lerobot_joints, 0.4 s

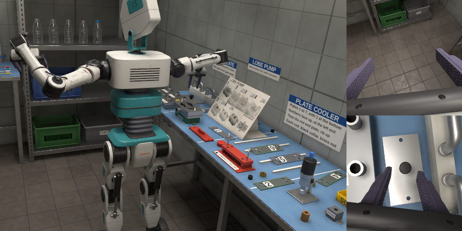R joints 12 102 -26 93 -85 52 15, 449 -602 116, 39 -10 -91, -24 -97 0, 52. L joints 97 135 -64 111 -51 83 -29, 250 523 334, 70 -27 -66, -27 -96 10, 128. Torso joints 402. Base. Camera -1713 671 833, 83 -43 -36, -43 -90 9
{"right_j1.pos": 11.7, "right_j2.pos": 101.9, "right_j3.pos": -26.2, "right_j4.pos": 93.3, "right_j5.pos": -85.2, "right_j6.pos": 52.0, "right_j7.pos": 15.0, "right_grip.pos": 41, "left_j1.pos": 96.9, "left_j2.pos": 135.4, "left_j3.pos": -63.7, "left_j4.pos": 111.1, "left_j5.pos": -51.0, "left_j6.pos": 83.2, "left_j7.pos": -29.5, "left_grip.pos": 100, "t1.pos": 401.7, "forward.pos": 0.0, "left.pos": 0.0, "turn_left.pos": 0.0}

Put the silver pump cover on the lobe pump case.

{"right_j1.pos": 10.3, "right_j2.pos": 99.6, "right_j3.pos": -27.6, "right_j4.pos": 92.2, "right_j5.pos": -87.2, "right_j6.pos": 49.3, "right_j7.pos": 15.2, "right_grip.pos": 41, "left_j1.pos": 96.9, "left_j2.pos": 135.4, "left_j3.pos": -63.7, "left_j4.pos": 111.1, "left_j5.pos": -51.0, "left_j6.pos": 83.2, "left_j7.pos": -29.5, "left_grip.pos": 100, "t1.pos": 401.7, "forward.pos": -0.2, "left.pos": -0.1, "turn_left.pos": 0.0}
